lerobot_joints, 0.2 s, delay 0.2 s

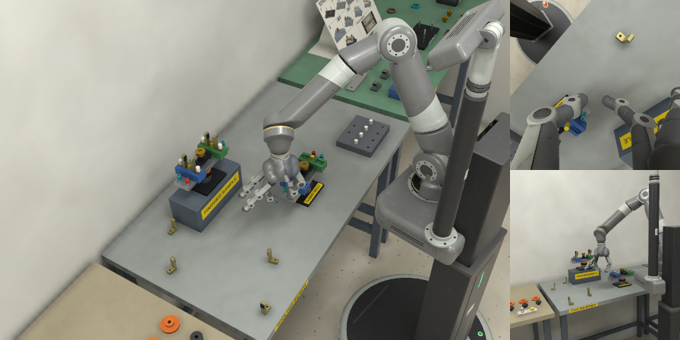R joints 0 23 48 116 -38 59 -13, 412 295 163, -1 -2 -100, 56 83 -2, 25, tips 0 -25 176, 30 125 157, 0 23 178, -30 125 157. Torso joints 784. Base. Camera -455 1213 1494, 53 -49 -69, -72 -69 -6
{"j1.pos": 0.5, "j2.pos": 22.9, "j3.pos": 47.6, "j4.pos": 116.4, "j5.pos": -38.3, "j6.pos": 59.5, "j7.pos": -12.5, "grip.pos": 16, "thumb_x.pos": 0.0, "thumb_y.pos": -25.0, "thumb_z.pos": 175.9, "index_x.pos": 30.3, "index_y.pos": 124.8, "index_z.pos": 156.6, "middle_x.pos": 0.0, "middle_y.pos": 22.9, "middle_z.pos": 177.6, "ring_x.pos": -30.3, "ring_y.pos": 124.5, "ring_z.pos": 156.9, "t1.pos": 783.7, "forward.pos": 0.0, "left.pos": 0.0, "turn_left.pos": 0.0}

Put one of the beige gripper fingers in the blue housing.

{"j1.pos": -6.0, "j2.pos": 29.9, "j3.pos": 50.8, "j4.pos": 113.6, "j5.pos": -45.9, "j6.pos": 59.5, "j7.pos": -29.1, "grip.pos": 16, "thumb_x.pos": 0.0, "thumb_y.pos": -25.5, "thumb_z.pos": 176.1, "index_x.pos": 30.3, "index_y.pos": 124.7, "index_z.pos": 156.7, "middle_x.pos": 0.0, "middle_y.pos": 23.1, "middle_z.pos": 177.5, "ring_x.pos": -30.3, "ring_y.pos": 124.3, "ring_z.pos": 157.0, "t1.pos": 783.7, "forward.pos": 0.0, "left.pos": 0.0, "turn_left.pos": 0.0}
